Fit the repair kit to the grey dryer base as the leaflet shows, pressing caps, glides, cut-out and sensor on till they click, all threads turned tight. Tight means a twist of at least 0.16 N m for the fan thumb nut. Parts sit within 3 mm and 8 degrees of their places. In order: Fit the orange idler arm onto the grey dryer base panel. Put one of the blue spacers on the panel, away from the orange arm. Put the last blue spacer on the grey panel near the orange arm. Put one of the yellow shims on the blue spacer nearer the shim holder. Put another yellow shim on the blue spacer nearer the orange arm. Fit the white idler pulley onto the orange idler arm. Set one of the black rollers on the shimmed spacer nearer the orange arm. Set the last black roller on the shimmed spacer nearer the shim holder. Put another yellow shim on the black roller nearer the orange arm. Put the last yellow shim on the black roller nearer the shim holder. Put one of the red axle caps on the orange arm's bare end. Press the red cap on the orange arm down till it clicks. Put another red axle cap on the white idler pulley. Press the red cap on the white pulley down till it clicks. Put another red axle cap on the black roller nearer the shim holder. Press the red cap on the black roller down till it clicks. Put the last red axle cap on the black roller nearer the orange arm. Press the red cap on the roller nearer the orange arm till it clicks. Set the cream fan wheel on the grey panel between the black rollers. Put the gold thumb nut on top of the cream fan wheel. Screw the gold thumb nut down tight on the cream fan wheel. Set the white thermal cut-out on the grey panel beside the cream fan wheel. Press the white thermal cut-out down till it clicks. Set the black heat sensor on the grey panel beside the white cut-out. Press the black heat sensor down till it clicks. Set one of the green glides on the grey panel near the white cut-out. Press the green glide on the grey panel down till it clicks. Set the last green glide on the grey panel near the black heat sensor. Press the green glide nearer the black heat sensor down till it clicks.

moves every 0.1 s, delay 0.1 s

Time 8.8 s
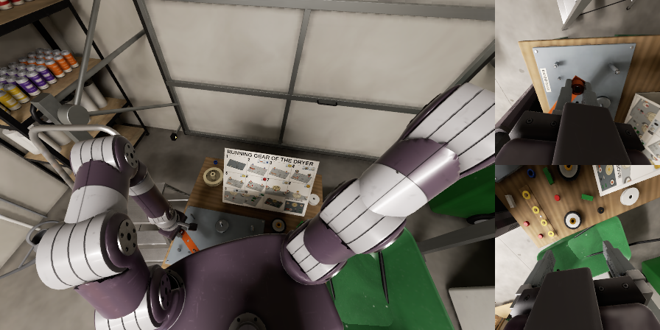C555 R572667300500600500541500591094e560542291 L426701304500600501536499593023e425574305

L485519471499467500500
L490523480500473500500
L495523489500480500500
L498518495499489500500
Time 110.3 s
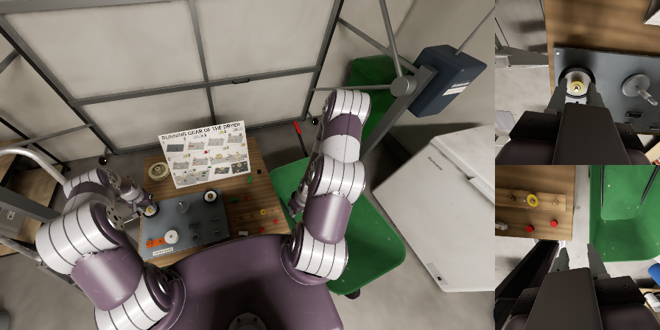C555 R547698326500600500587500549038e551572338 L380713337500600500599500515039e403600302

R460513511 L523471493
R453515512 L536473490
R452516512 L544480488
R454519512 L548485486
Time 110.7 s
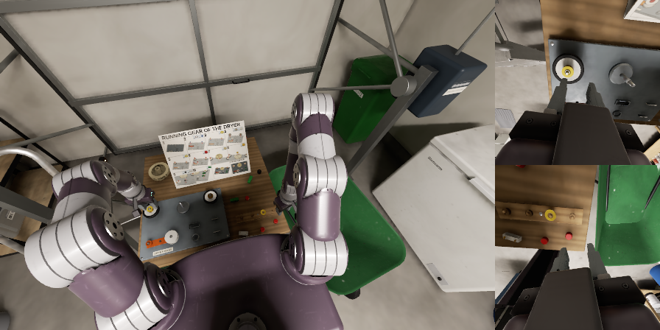C555 R532703331501600500587500549038e532577342 L388703335500600501599500515039e409588300

R460522511 L545488487
R472522508 L536491489
R485519505 L524494493
R495513502 L513496496
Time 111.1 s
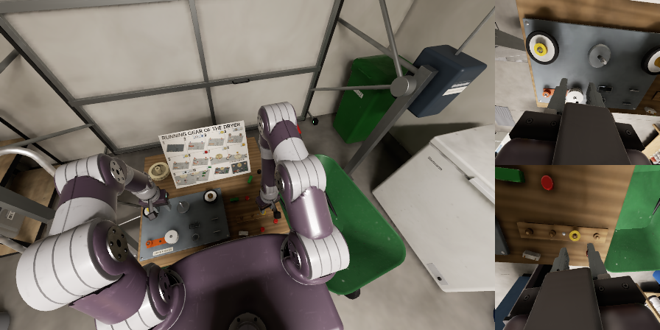C555 R516712335501600500587500549038e513585344 L405698330499600501599501515039e420580297

R499508500
R500504499
R500502500
hold
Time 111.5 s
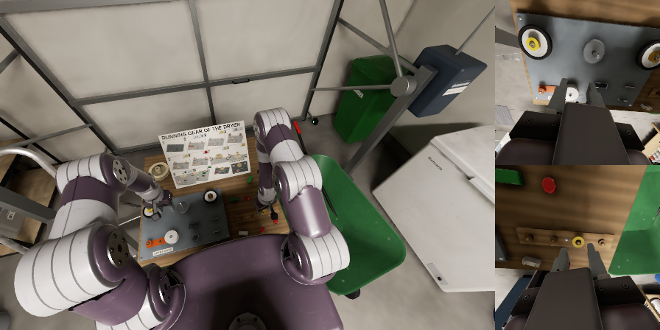C555 R514716336500600500587500549038e512589344 L408697329500600500599500515039e421579297

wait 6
R501499499
hold
hold
hold
R501509500
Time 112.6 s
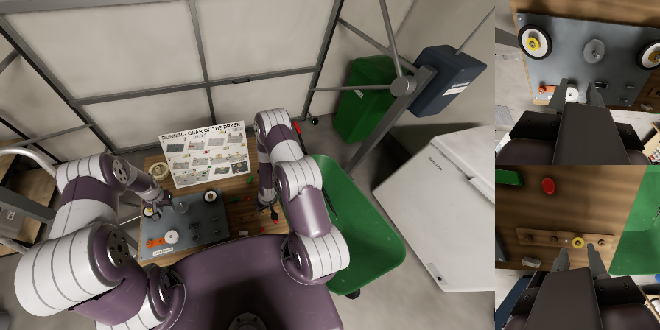C555 R514716336500600500587500549038e512590345 L408697329500600500599500515039e421579297

R502519501
R502522500
R501517500
R500509499
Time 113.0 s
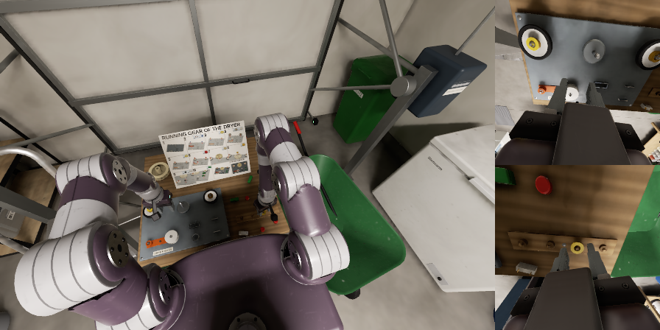C555 R515723337500600500587500549038e513596346 L408697329500600500599500515039e421579297

hold
hold
R500499499501500500480
hold
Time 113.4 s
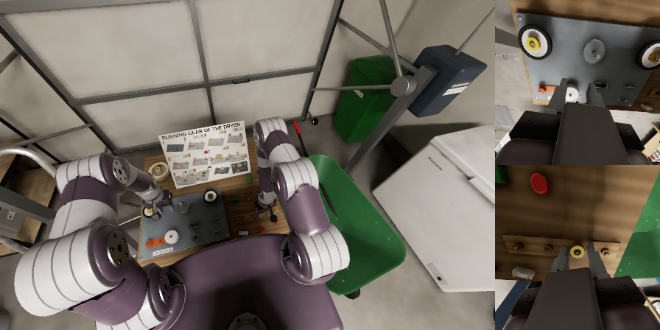C555 R515725337500600500587500549038e512599347 L408697329500600500599500515039e421579297

R501500499500500500500
hold
hold
hold
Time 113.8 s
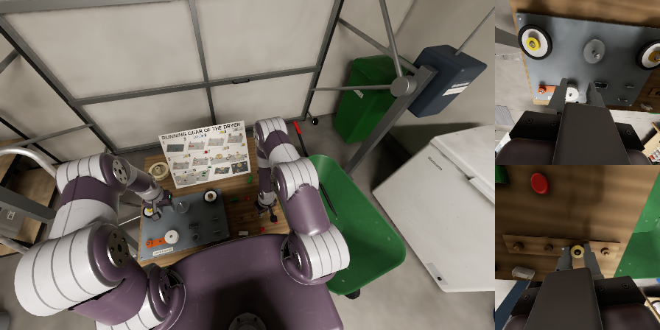C555 R515725337500600500587500549025e512599347 L408697329500600500599500515039e421579297

R500491499
R497482500
R484474504
R469472507
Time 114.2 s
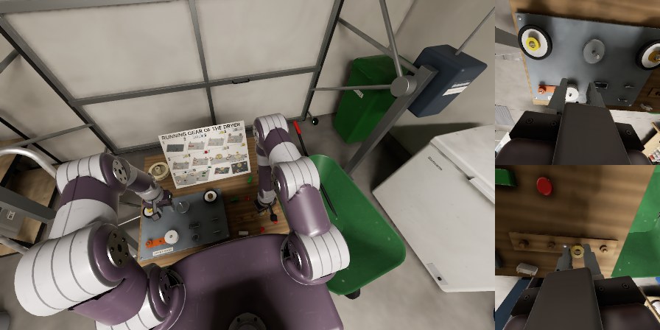C555 R513720337500600500587500549025e512595346 L408697329500600500599500515039e421579297

R456476510
R450483512
R448486513
R447487514
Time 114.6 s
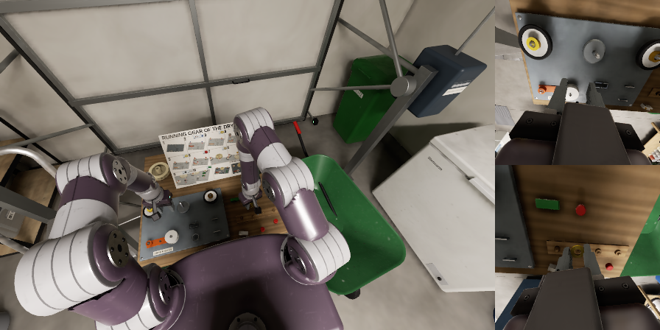C555 R495712341500600500587500549025e499585338 L408697329500600500599500515039e421579297

R448487514
R447487514
R447487513
R448488513
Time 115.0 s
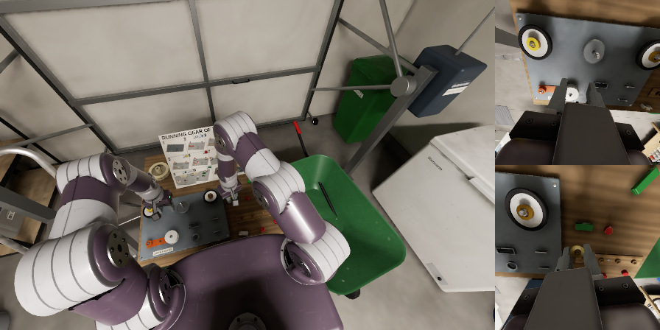C555 R473706347501600500587499549025e488582331 L408697329500600500599500515039e421579297

R448490513
R451494512
R463503509
R478511506
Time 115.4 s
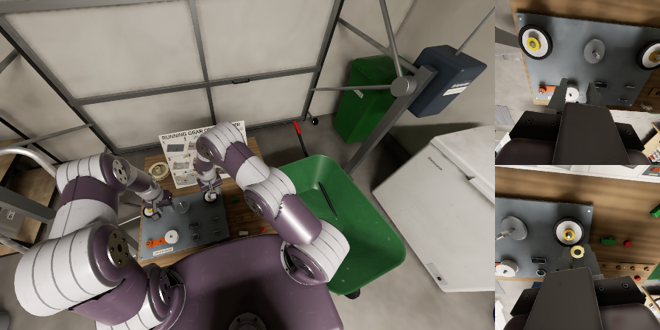C555 R452703353501600500587500549025e480586326 L408697329500600500599500515039e422579297

R492512503
R499508501
R502504499
R502503499
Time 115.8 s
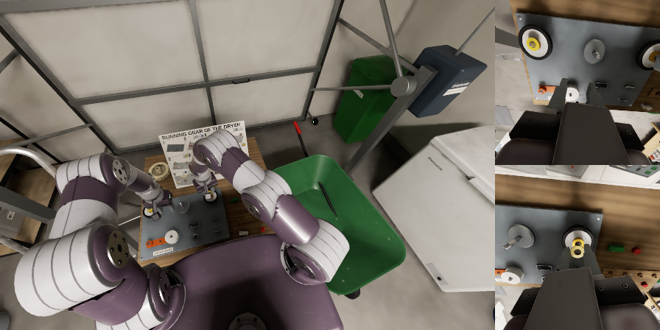C555 R448707354500600500587500549025e478592326 L408697329500600500599500515039e422579297

R501501499
hold
hold
hold
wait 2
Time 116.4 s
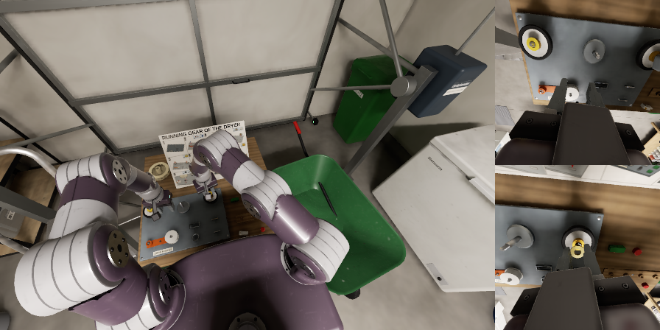C555 R448708354500600500587500549025e477593326 L408697329500600500599500515039e422579297

hold
R502499499
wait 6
R502503501
R502507502
R502512502
R501514501
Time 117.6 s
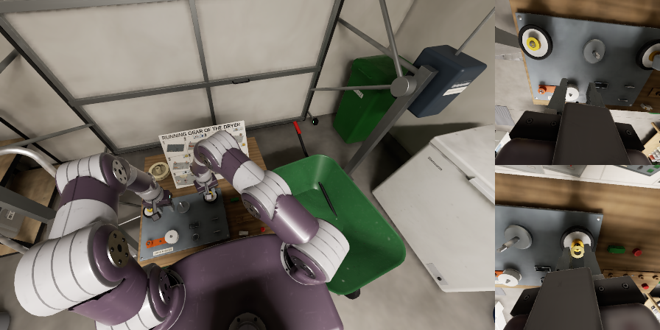C555 R449710354500600500587500549025e477595327 L408697329500600500599500515039e422579297

R502509499
R501503499
R502500499500500500504
hold
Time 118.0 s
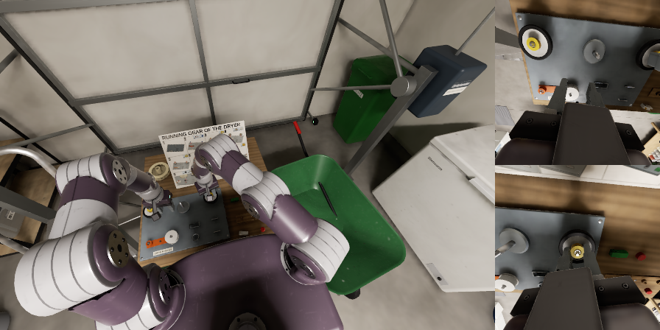C555 R449713355500600500587500549025e477598327 L408697329500600500599500515039e422579297

hold
hold
R501500499
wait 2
R501500499500500500514
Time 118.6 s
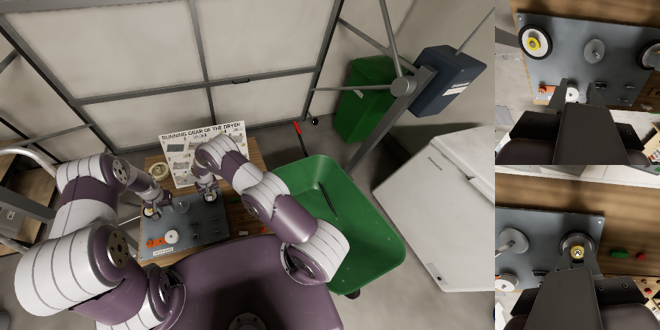C555 R449713355500600500587500549025e477598327 L408697329500600500599500515039e421579297

hold
hold
hold
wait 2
R502490499
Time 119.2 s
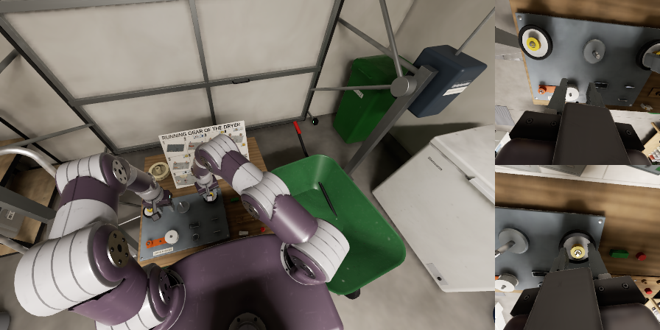C555 R449714355500600500587500549039e477598327 L408697329500600500599500515039e422579297

R504481499500498500500
R516476495500492500500
R530479489500486500500
R539486486500482500500
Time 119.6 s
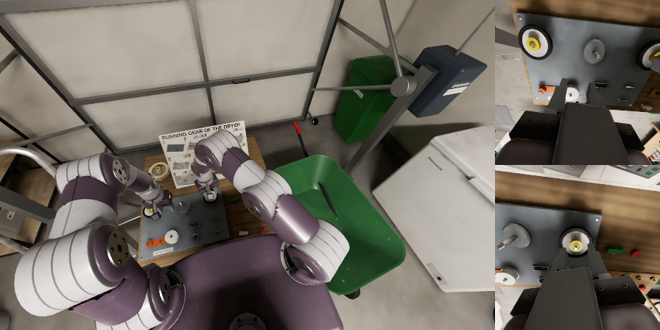C555 R451708354500600500585500553039e479592327 L408697329500600500599500515039e422579297

R542494485500481500500
R542499486500481499500
R541501486500481499500 L502500499
R541501486499481499500 L509501498
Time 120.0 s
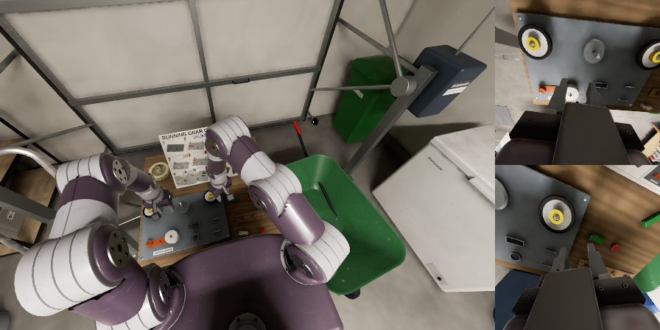C555 R467704348500600500568500573039e485582328 L408697329500600500599500515039e421579297

R541501485499482499500 L518502497
R539500487500484499500 L527502497
R537500487500487499500 L532503496
R534500488500489500500 L535504496
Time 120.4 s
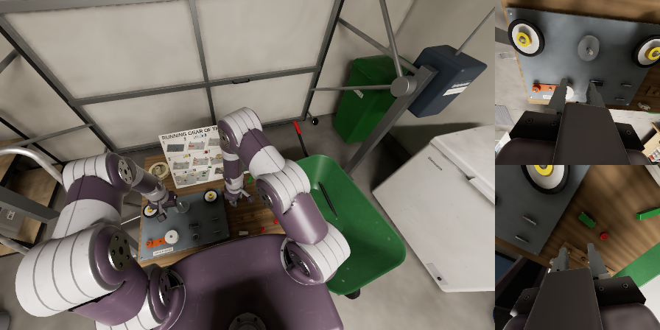C555 R484705343501600500547500588039e492579331 L415698328500600500599500515039e425579297

R535499487500491500500 L537505495
R538499486500492499500 L539504495500500500500
R542498484500495499500 L543505494
R547497482500499499500 L548506494
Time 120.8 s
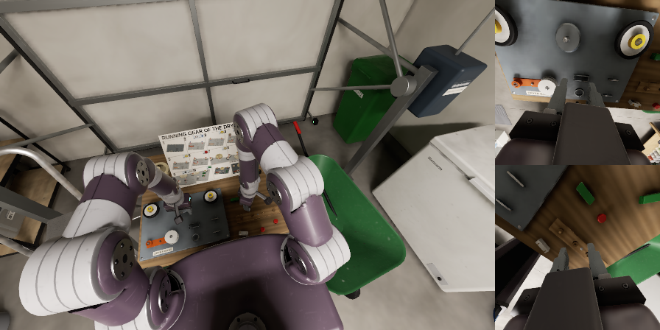C555 R498705337500600499534501594039e501578333 L429700326499600500599501515039e434579298

R552497480500504499500 L553507494500500499497
R554496479500509499500 L556507493
R552495479500514500500 L556507493
R549494479500518500500 L555507492
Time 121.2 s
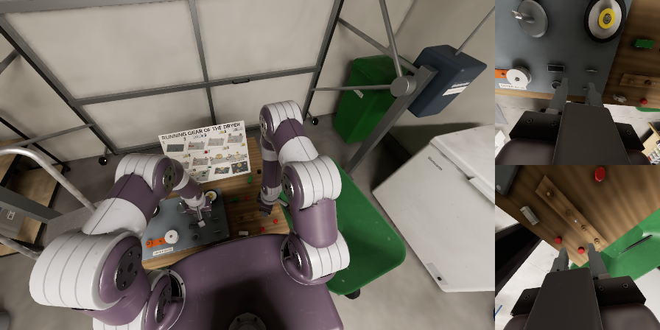C555 R519704330500600499537501593039e518577336 L449703324499600500599501515036e447580299

R545494479500519499500 L555507493
R541494479500520499500 L556507493
R538494480500520499500e528499497 L555507493e534512492
R537494480500520499500 L555507492
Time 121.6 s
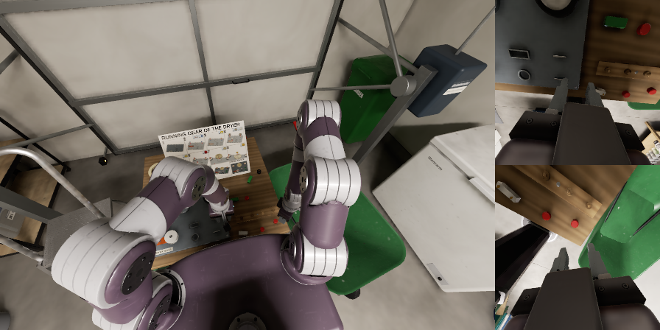C555 R537702321499600499560501580039e540576336 L471706321499600500599501515036e462584298

R536495479500519500500 L554507492500500499497
R536495476500519500500 L555507493
R537494475500520499500 L555508493
R538493474500520499500 L552510493
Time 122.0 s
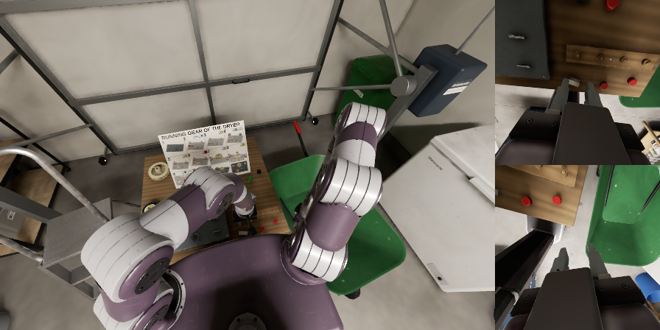C555 R552700313499600500579501561039e561575328 L494709318498600500599502515033e476589294

R536494474500518499500 L546514493500500498500
R529495479500514499500 L531517495
R520496486500509499500 L516517498
R509498493 L506513500
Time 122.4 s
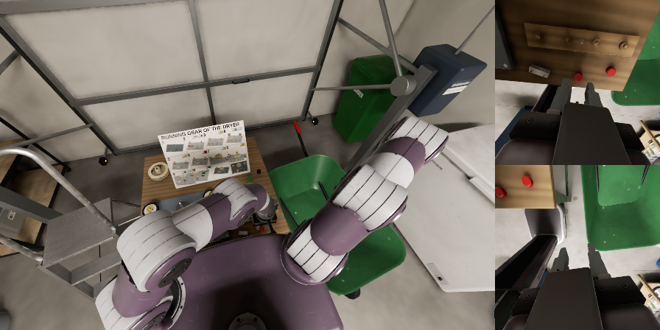C555 R566698303499600501591501540039e579572313 L511715316499600500599501515033e486598292

Re464493467 L501508500
Re426495443 L499504500
Re439496453
Re459498468
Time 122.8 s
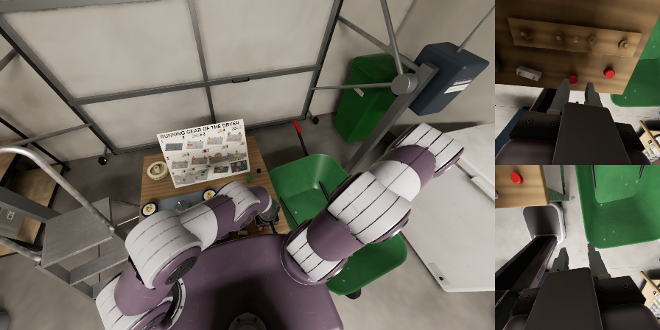C555 R569695301499600501593500537039e573568303 L513717315499600500599501515033e487599292

Re466502473
Re466502473
Re465501473
Re465501473
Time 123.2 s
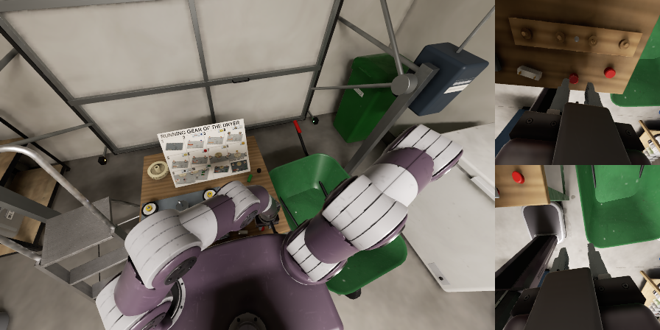C555 R569695301499600501593500537039e572568302 L514717316500600500599500515033e487600292

Re465501473
Re465502473
Re465502472
Re465502472 L500500500
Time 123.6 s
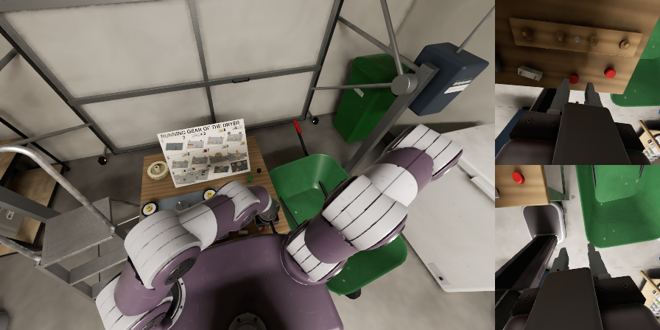C555 R569695301499600501593500537039e572568302 L514717316500600500599500515033e487599292

Re465501472
Re465501472
Re465501472
Re465501472
L498499499
R499499499
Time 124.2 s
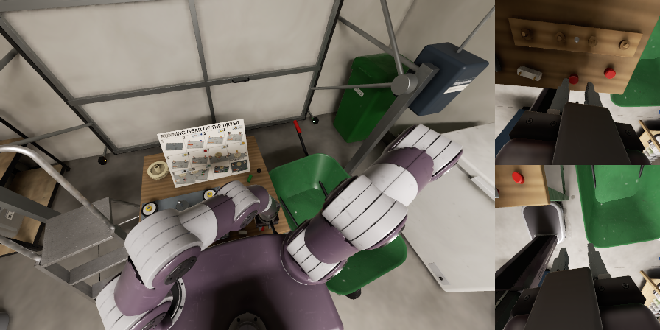C555 R569695301499600501593500537039e572568302 L514717316500600500599500515033e487600292

hold
hold
R498499500 L497502499
L495505499
L494506499
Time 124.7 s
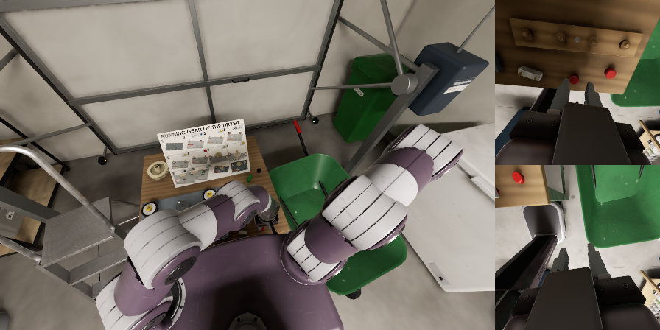C555 R569695301499600501593500537039e571568302 L513717316500600500599500515033e487600292

L495507499
L497513499
R500499499 L498518499
L499514499
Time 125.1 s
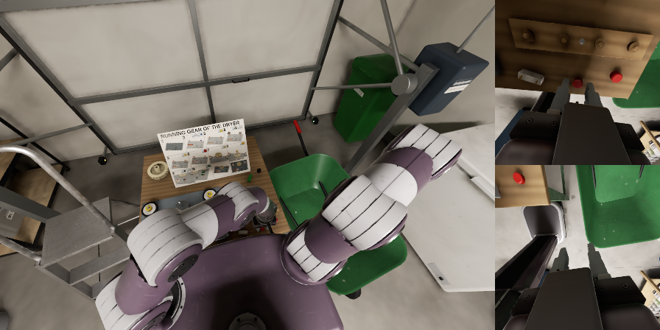C555 R569695301499600501593500537039e571568302 L511721316500600500599500515033e487603293

L499505499
hold
L499499499500500500467
hold
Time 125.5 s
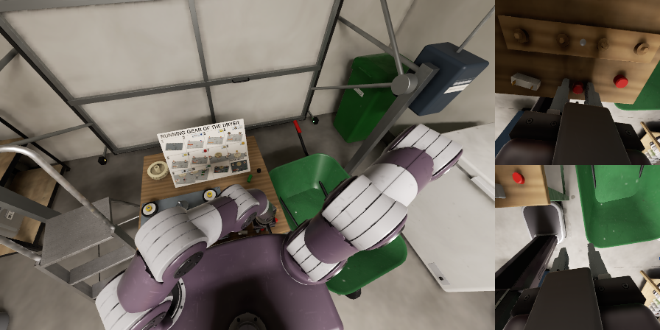C555 R569695301499600501593500537039e571567302 L511725315500600500599500515033e487606293

hold
hold
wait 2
L499491499
L495481499
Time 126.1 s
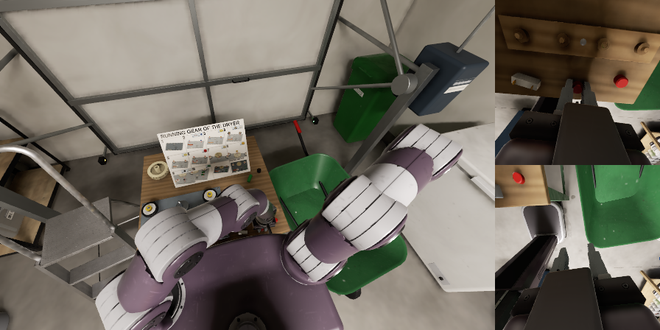C555 R569695301499600501593500537039e571567302 L511725315499600500599501515020e487606294

L482473497
L467471495500500500500
L454479494
L446488493
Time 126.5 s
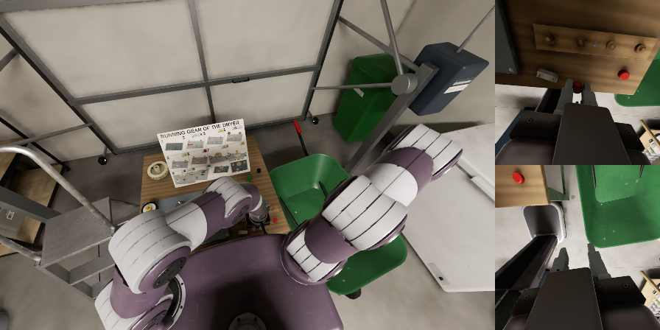C555 R569695301499600501593500537039e571567302 L502714314500600500599499515020e482595293

L444494493
L443495492
L443496492
L442496492
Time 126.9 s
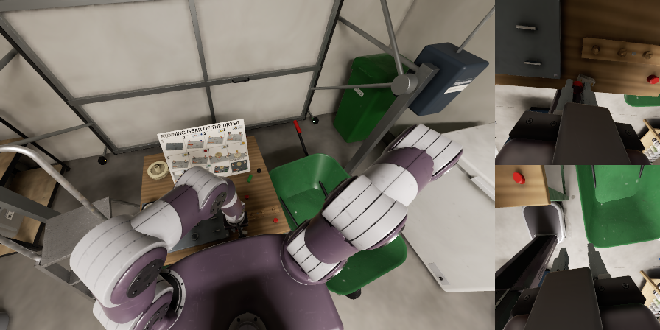C555 R569695301499600501593500537039e572567302 L480711312501600500599499515020e470588294

L442496492
L442496492e461494500
L441496492e457496495
L442496492e458496495
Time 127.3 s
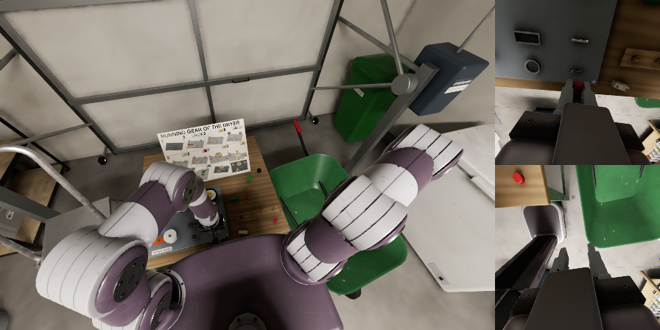C555 R569694301499600501593500537039e572567302 L457709309501600500599500515020e455584296

R499499499 L442496492500500501500e458495498
Re500500501 L442496492e456495503
L442496492
L442496493
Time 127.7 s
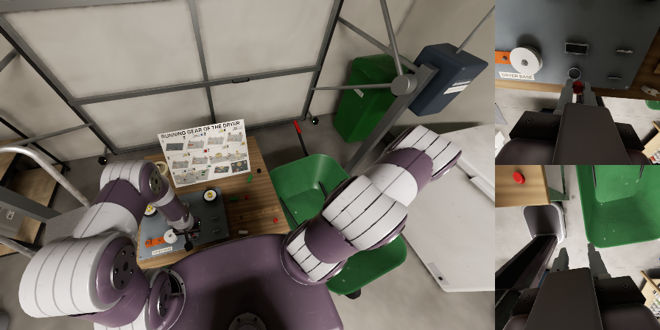C555 R569696301499600501593500537039e572568302 L434709306500600500599500515020e437583297

L442495493
L441494493500500501500
L441494493
L441495494
